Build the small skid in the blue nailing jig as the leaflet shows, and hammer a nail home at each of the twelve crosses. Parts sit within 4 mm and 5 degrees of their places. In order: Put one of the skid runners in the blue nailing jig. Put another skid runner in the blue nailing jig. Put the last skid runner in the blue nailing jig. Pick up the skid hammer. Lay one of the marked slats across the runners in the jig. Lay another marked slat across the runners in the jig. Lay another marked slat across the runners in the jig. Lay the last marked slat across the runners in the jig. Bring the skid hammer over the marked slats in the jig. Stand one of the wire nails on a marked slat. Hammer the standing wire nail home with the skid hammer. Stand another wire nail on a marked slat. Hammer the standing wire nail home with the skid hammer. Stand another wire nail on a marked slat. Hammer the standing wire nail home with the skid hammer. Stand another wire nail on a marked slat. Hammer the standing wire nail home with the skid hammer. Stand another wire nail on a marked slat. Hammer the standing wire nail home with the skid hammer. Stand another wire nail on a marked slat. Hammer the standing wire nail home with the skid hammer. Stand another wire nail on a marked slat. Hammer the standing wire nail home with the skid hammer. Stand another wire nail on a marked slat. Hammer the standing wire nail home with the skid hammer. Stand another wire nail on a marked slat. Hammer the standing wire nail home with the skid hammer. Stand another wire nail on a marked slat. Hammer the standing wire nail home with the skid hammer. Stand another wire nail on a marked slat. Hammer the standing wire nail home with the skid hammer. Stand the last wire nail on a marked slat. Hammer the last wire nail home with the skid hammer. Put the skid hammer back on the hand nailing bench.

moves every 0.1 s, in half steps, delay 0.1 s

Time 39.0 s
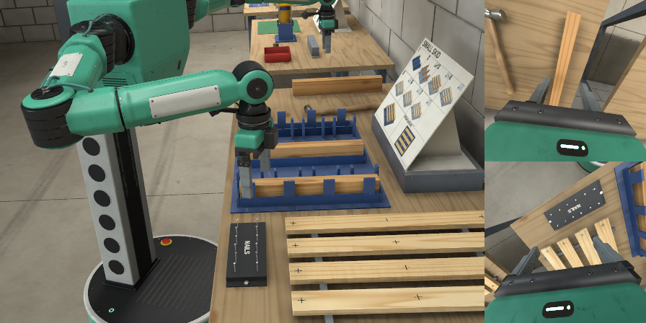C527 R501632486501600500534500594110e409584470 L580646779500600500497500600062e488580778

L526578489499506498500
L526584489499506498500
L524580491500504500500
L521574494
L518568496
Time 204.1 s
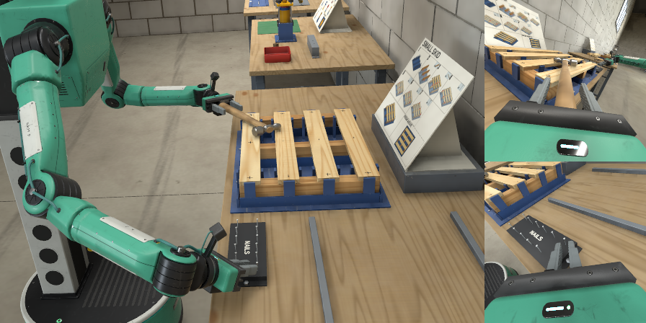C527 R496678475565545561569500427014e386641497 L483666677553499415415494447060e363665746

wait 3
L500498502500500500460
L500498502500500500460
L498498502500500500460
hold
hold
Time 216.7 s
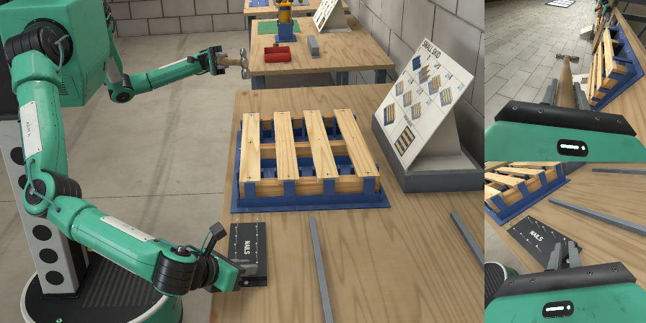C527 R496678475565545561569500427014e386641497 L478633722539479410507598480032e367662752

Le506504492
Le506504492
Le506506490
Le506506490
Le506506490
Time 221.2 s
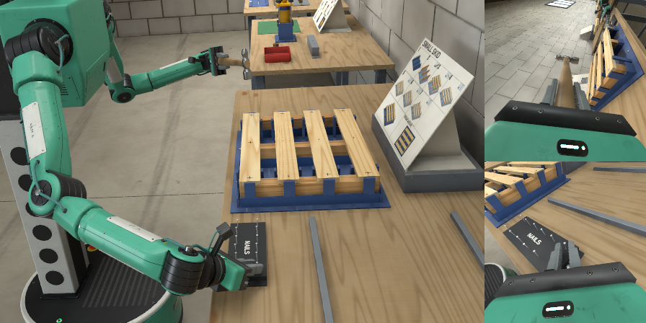C527 R499681479565545561569500427014e388642499 L479634722539479410507598480032e368662752

R498504500 Le506504490
R498504500498500500500 Le506506490
Le506506492
Le504506492
Le504506492
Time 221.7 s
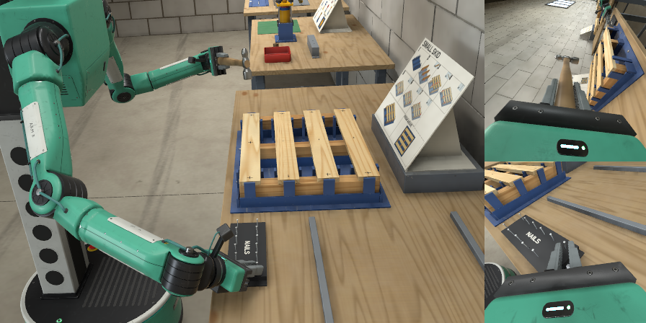C527 R499682479565546561569500427014e389642499 L479634722539479410507598480032e368662752

Le506506490
Le506506490
L498494500e504506492
R498500502500500500497 Le504506492
R498498500500500500496 Le504506492
Le506506490
R498498500500502500497 Le506506490
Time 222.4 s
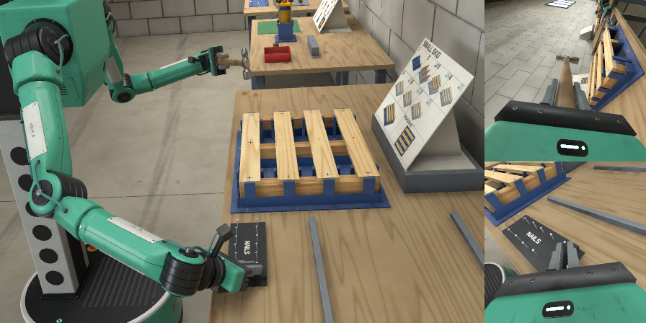C527 R499682479565545561569500428010e389642499 L479634722539479410507598480032e368662752

Le504506492
R498498502500500500497 Le504506492
Le504504490
Le506504490
Le506506492
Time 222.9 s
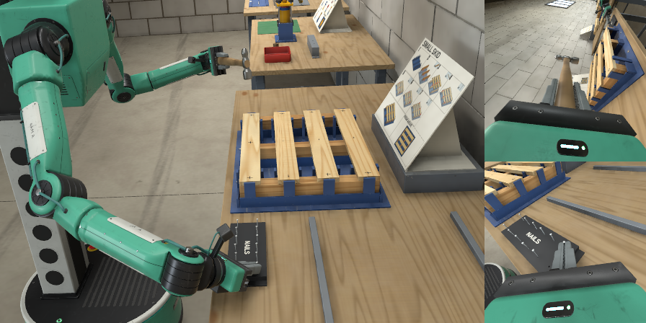C527 R499682479565545561568500427001e389643499 L479633722539479410507598480032e368662752

Le504506492
R498498500500500500508 Le504506492
Le506506490
Le506506490
R498494500 Le506506492
R498488500498500500508 Le504506492
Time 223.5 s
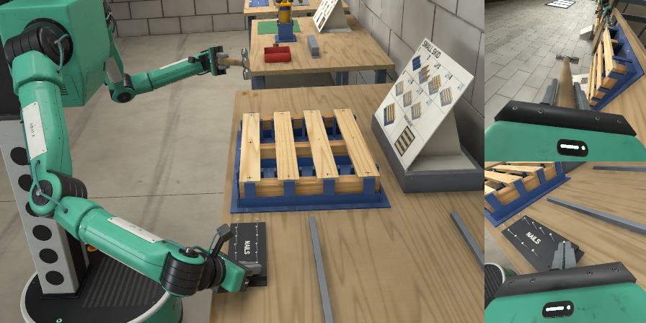C527 R499682479565545561569500427002e389642499 L479634722538479410507598480032e368662752

R498482502 Le504506492
R498476502500500498500 Le504504490
R498464502 Le506506490
R498448502 Le506506490
R498432510 L502496488494502498500e512508490
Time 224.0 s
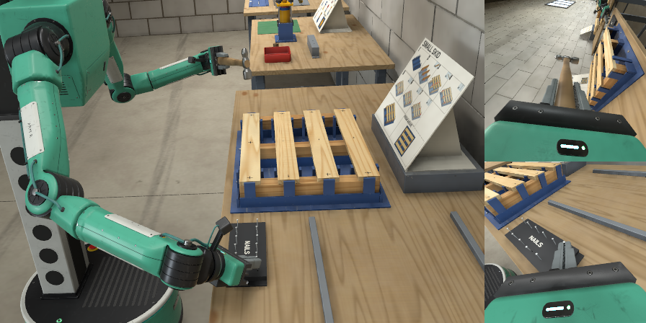C527 R499676479565546561568500427002e387642498 L479634722538479410507598480032e368662752

R499414526 L511496464496506498500e524508485
R499414548500498500500 L518496437496512498500e539510481
R498432574502494500500e480506501 L526496415496516496500e553512475
R499458594502490498500 L529498405498516498500e561512470
R499482604502488498500 L531498403498518498500e565510466
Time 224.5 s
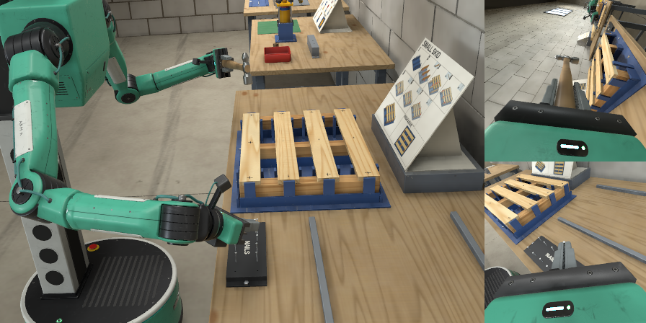C527 R499657489564546562570500428002e380640495 L483634710531480407505598481032e375663750

R497496608502486500500 L529496401496518498500e569510462
R497498610500486500500 L531496401496518498500e571508456
R497498610500486500500 L531496403498518498500e571506454
R495500610500486500500 L529498403498518498500e571502450
R495500608502486500500 L526498415496514500500e563502450
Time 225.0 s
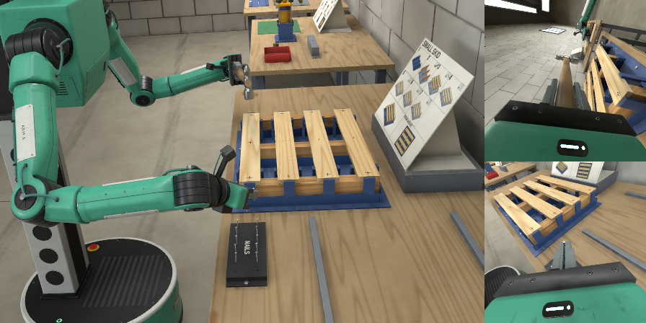C527 R499655517556546569578500437002e378646499 L492635683515484402502599484032e393664742

R497498608502486498500 L520496433494512500500e549502459
R497498608500486498500 L511496458e533502469
R495498608500488500500 L504494484494502498500e515502480
R495498610500488500500 Le506502488
R495498610500486500500 Le504504490
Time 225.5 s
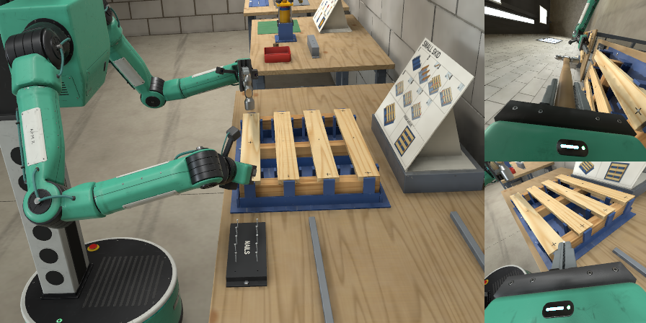C527 R499656547547546575585500447002e381651506 L497635667506486401501599486032e404663735

R497500608500486500500 L498496502494500502500e502504490
R497500606500488500500 Le502504490
R495500606500488500500 Le502502490
R495498606500486498500 Le502504490
R497498608502486500500 Le502504490
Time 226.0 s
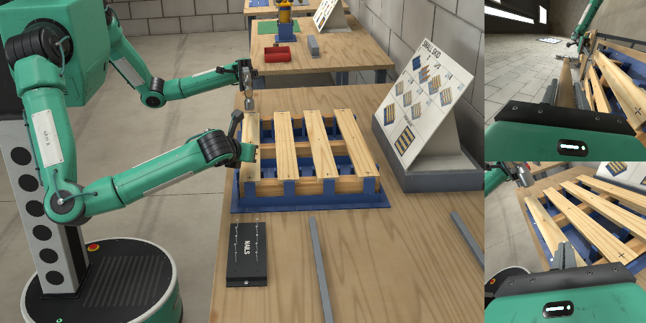C527 R499657576538546580591500458002e389656514 L497635667506486401500599486032e404663735

R497498608502488500500 Le504504490
R497502604500488500500 L498502500496500500500e502502492
R497506600500488498500 L498514498502500500500e502500496
R496510586500492498500 L498522498504500500500e502500500
R496516566500496500500 L498524496504500500500e502500500
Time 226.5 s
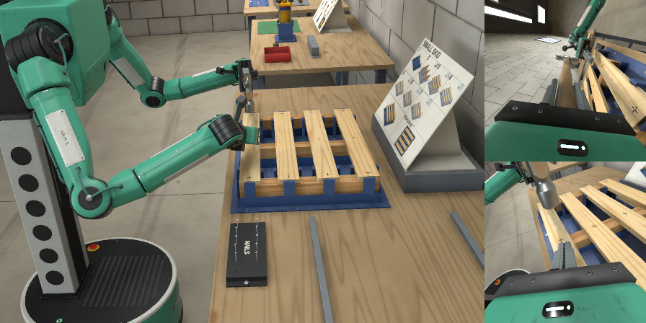C527 R498658605528546585595500469002e399660527 L497637667506489401500599489032e404663735

R497514540 L496516496502500500500e502502496
L496504498e502502492
Le502504490
R498498498 Le504504490
R498498500 Le504504490
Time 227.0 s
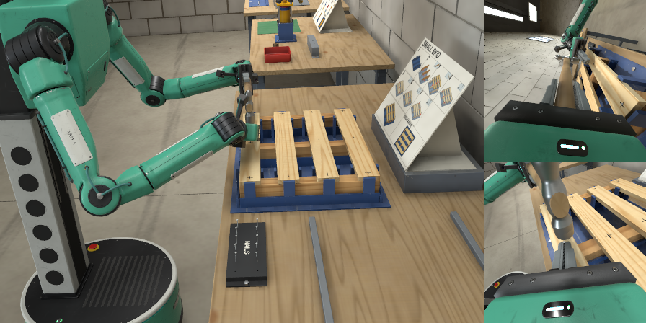C527 R498661615526546585596500471002e401662532 L497642667506494400500600494032e404662737

Le504502490
L498494500e504502490
L498492498e504504490
Le504504490
L498494498494500500500e504504492
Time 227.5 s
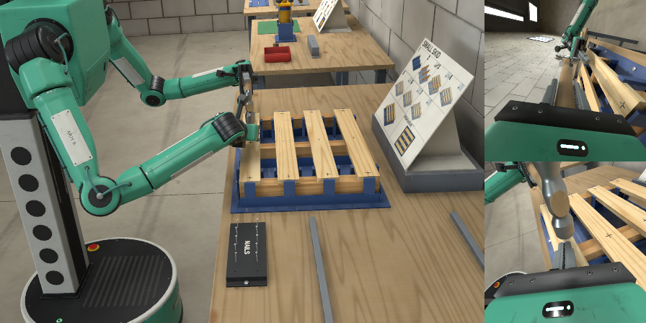C527 R498661615526546585596500471002e401662532 L497641667506494400500600494032e404662737

Le502502492
Le502502490
L496494500e502504490
Le502504490
L498490502492500500500e504504490
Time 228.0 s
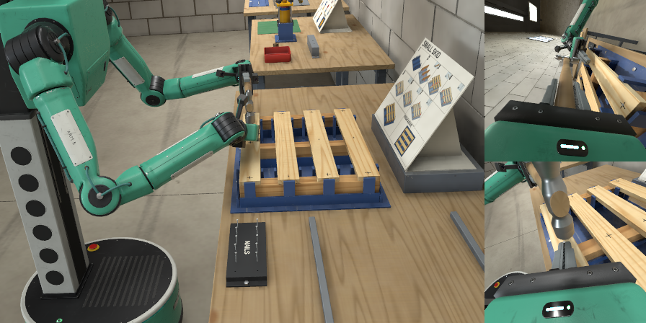C527 R498661615526546585596500471002e401662532 L497641667506495400500600494032e404662737

R500500500496500500500 L496466506484500500500e504504486
R502504500494500502500 L496436510476500501500e506508482
R500508498 L494414514470500499500e507508476
R498514498498500500500 L494406514466500499500e509508474
R498514500 L494414514468500499500e509506474
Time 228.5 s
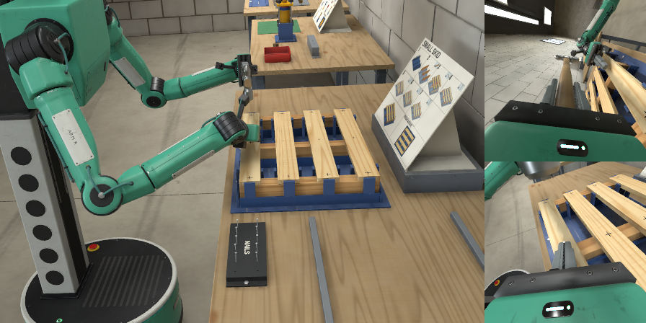C527 R499662615525548584596500471002e402662532 L497628669505479402499598479032e404663735

R498518500 L494432512476500501500e509506478
R498518500 L496460506484500500500e508504484
R498514500 L498484502e506502488
R498510500 Le504502490
L498496500e504502490
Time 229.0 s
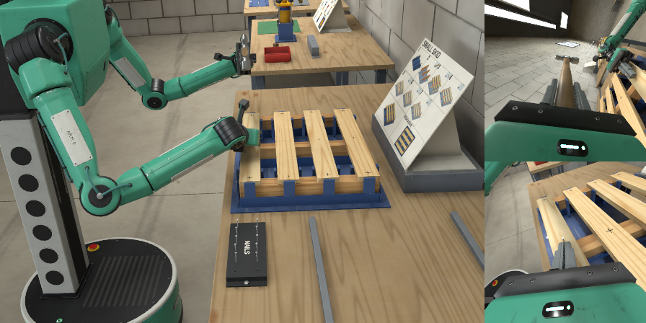C527 R499665615526547584596500471002e401663533 L496616671505467406499594467032e405664732

R498506500 Le504504490
R498500500 Le504504490
Le504504490
Le504502490
Le504502490
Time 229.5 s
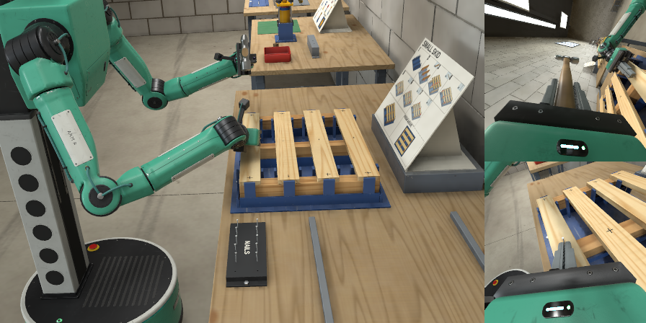C527 R499665615526548584596500471002e401663533 L496616671506467406499594467032e405664732

Le504502490
Le504502488
Le504502488
Le504502490
R498496500496500500500 Le504504490
R496494498494500502500 Le504504490
R496498498 Le504502488
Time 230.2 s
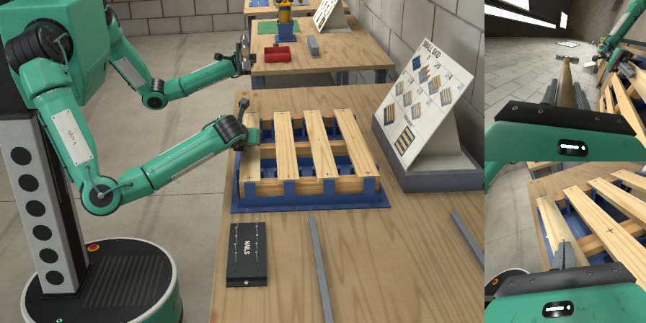C527 R499665615525550583596500471002e402662533 L496617671506467406499594467032e405664732

R496504498498498500500 Le504502488
R498504498498498500500 Le504502490
R498502498 Le504504490
Le504504490
R498500498 Le504502490
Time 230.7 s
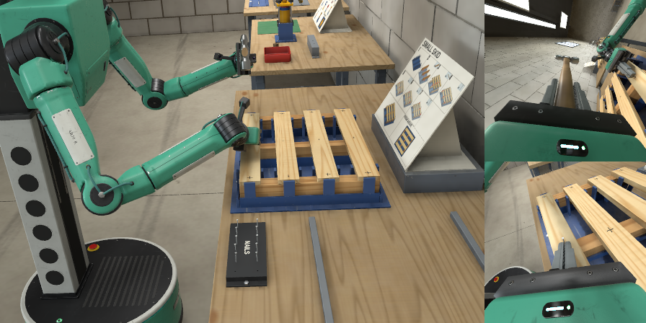C527 R499665614524551582596500472002e402662532 L496617671506467406499594467032e405664732

Le504502490
Le504502488
Le504504488
Le504504490
Le504502490
Le504502490
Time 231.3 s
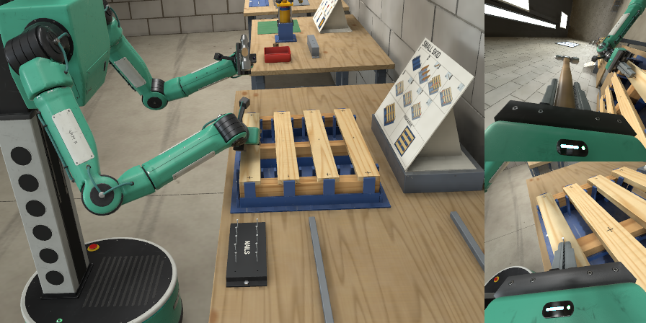C527 R499665614524551582596500472002e402662532 L496617671506467406499594467032e405664732

Le504502488
L498496494e504504488
L498522488504500500500e502502494
L501650474546500501500e489494526
R498500500 L503740474572498502500e485488542
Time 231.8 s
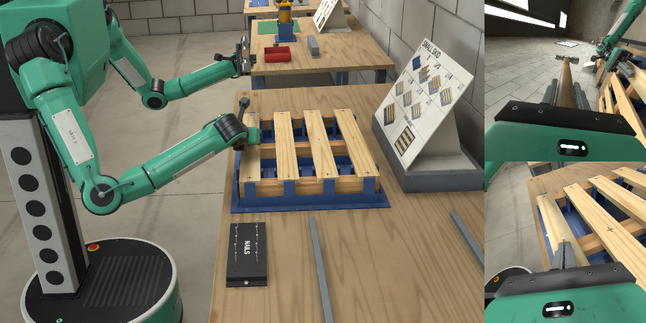C527 R499665614524551582596500472002e402662532 L496619670506470405499595470032e405664732

L498552500512500502500e496500506
L495300528432500498500e517514452
L493292526432500496490e521512449
L492420512466500497490e509510466
L498490504488500500490e504506482
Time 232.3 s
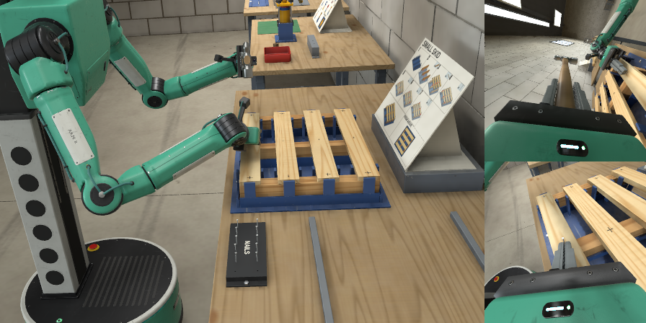C527 R499665614524551582596500472002e402662532 L496618671506470405499595470032e405663733

L498496502494500500490e504504488
Le504504488
Le504504488
hold
hold
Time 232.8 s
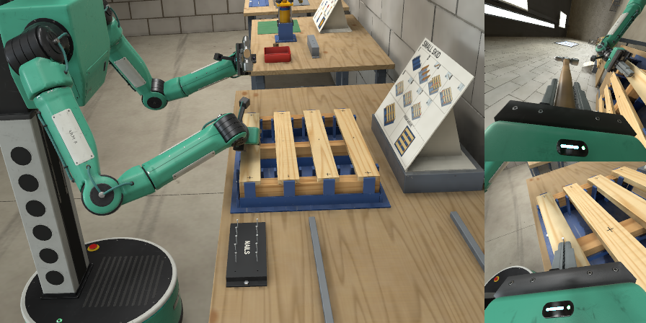C527 R499665614524551582596500472002e402662532 L496617671506468405499595468032e405664732

hold
hold
hold
L498496498
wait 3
L490494494494500498500
L486520486502500498500
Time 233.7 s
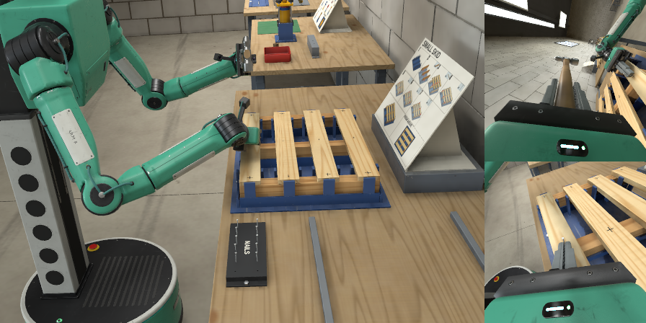C527 R499665614524551582596500472002e402662532 L496617671506468405499595468032e405664732

L495650474544500501500
L503740476572500502500
L498552500512500502500
L491298524434500496500
L489296522436500494490
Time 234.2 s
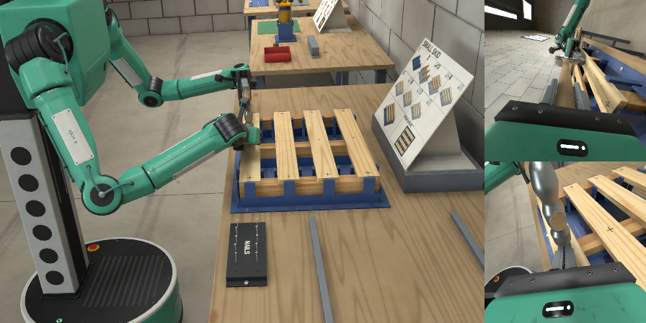C527 R499665614524551582596500472002e402662532 L495643667506494400498600494035e402664736

L490418510466502497490
L498490502488502500490
L500494502492500500490
hold
hold
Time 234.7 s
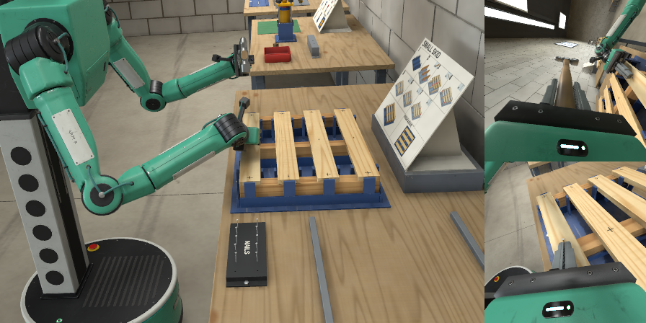C527 R498665614524551582596500472002e402662532 L494618670505468405500595468032e404665731

L496496500
L496522496504500500500
L503650480544498501500
L507740472572500502500
L498550496512500502500
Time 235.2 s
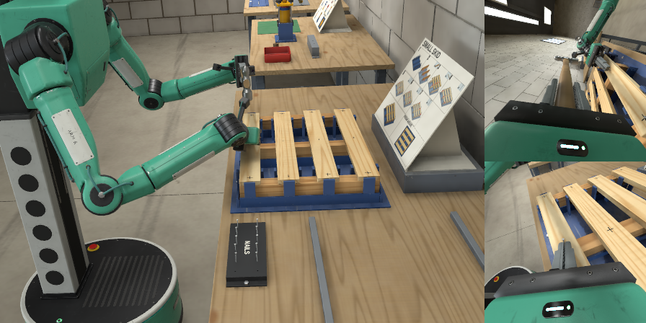C527 R498665614524551582596500472002e402662532 L495639667506490401500599490032e402665733

L489298524432500496500e513510464
L487296522436500496490e519506465
L490416512468502497490e511506474
L498490502490500500490e504506484
L500496500494500500490e504504488
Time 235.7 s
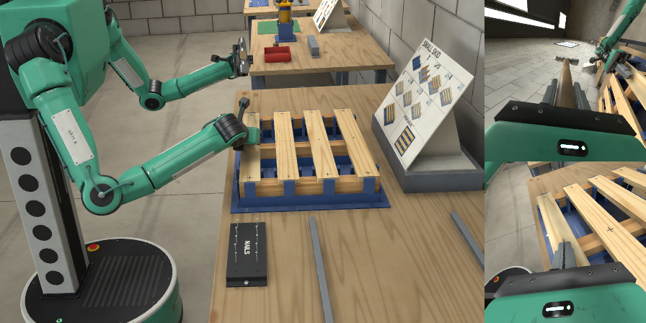C527 R498665614524551582596500472002e402662532 L493618670505468406501595468032e403665732

Le504502490
Le504502490
Le502502490
Le502504488
Le502504488
Le502504490
Le502504490
Le504504490
L498496498e504502488
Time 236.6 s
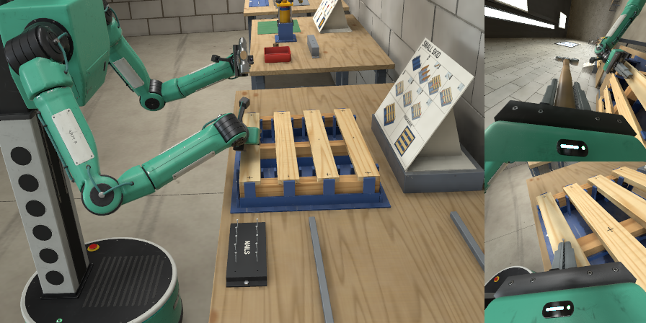C527 R499665614524551582596500472002e402662532 L494618670505468405501595468032e403665732

L502522494504500500500e502500496
L507652478544498501500e493492526
L509740472572498504500e491486540
L500550496512500502500e498500504
L491300522432500496500e515516452
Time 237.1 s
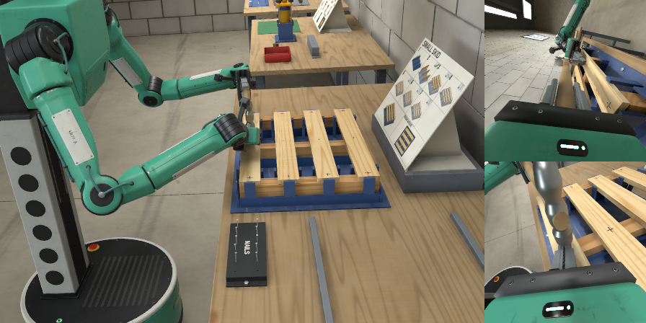C527 R499665614524551582596500472002e402662532 L495648667506500400499600500032e402663738

L487298522436500496490e517514452
L490418510468502499490e507510466
L498488502488500500490e504506482
L498496502498500498468e504504488
L496496500
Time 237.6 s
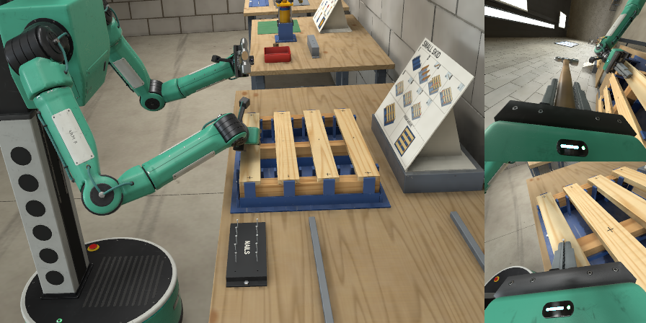C527 R499665614524551582596500472002e402662532 L494618670506468405500595468032e403665732

L498494498494500500500
hold
L498496500492500500500
L498494500
hold
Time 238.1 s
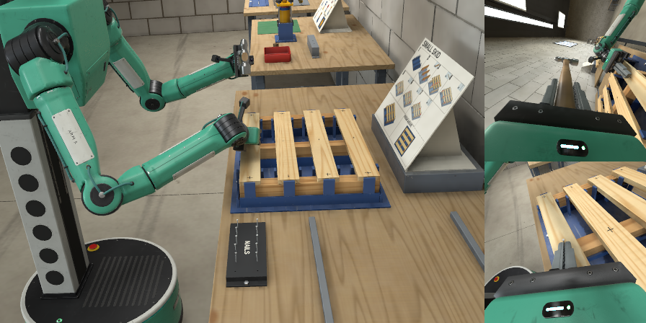C527 R499665614524551582596500472002e402662532 L494618670506469405500595469032e403665731

L498494498494500498500
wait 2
R498500500500502500514 L498498498
R498500500500502500512 L498502494496500500500
L496504494498500500500
R498498496 L496504494498500500500
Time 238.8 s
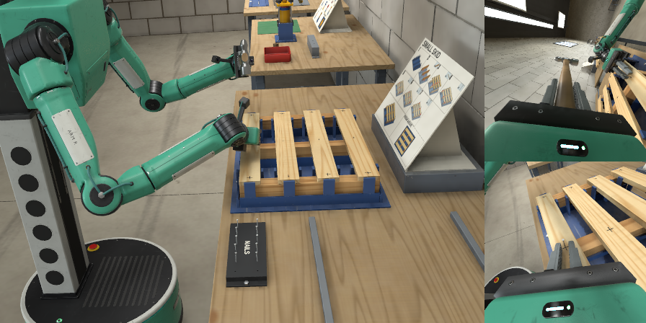C527 R499665614525551582596500471014e402662532 L494619669506469405501595469032e403665731

R491488476 L498504494498500500500
R485478452 L498502494498500500500
R480470427500502500500 L496502494498500498500
R480474411500506500500 L496502494498500498500
R483484400500508498500 L498502494498500500500
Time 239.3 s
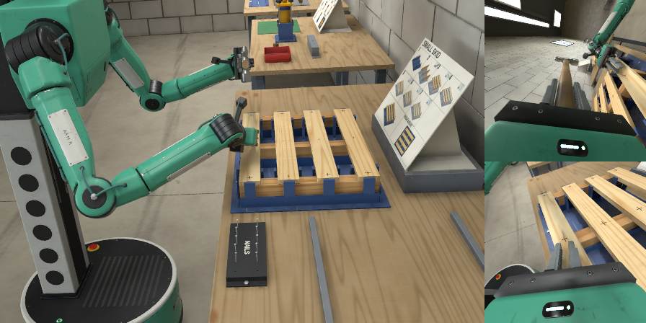C527 R496662605526551582595500470014e399660525 L494621668506473404501596473032e403665732

R485494396502510498500e451486455 L500528494506500500500
R487496394502512500500e449488459 L506656490546500503500
R487498396502514500500e451486461 L510742494572500504500
R489500396502514500500e453484461 L500554504512500502500
R489498396502512498500e455480465 L490336506446500497500
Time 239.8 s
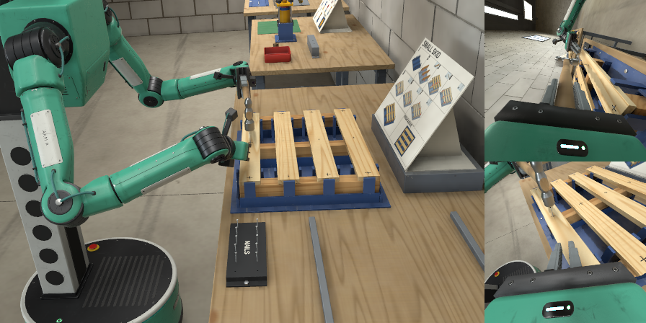C527 R492660577534550579592500460014e385655512 L495650666506505400499600505036e402663738

R487498394502512498500e459482469 L496462496496500498500
R485496394500514500500e461482471 L504660498552500501500
R489500400500514500500 L498554504512500504500
R491498398500514498500 L490338510448500497500
R487500394502512498500 L496468500494500500500
